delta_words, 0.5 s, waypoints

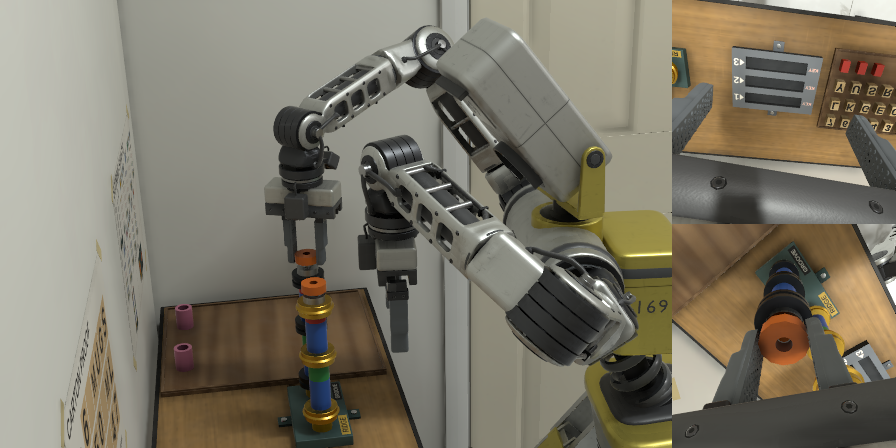R -78 676 1561, 0 100 0, 96 0 -28, 36. L 47 623 1221, 0 100 0, 1 0 -100, 110. Base. Camera 945, -2 37 93, 100 5 0

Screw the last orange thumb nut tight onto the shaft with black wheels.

R tipaway 0 open 18 L right 0 B500500500
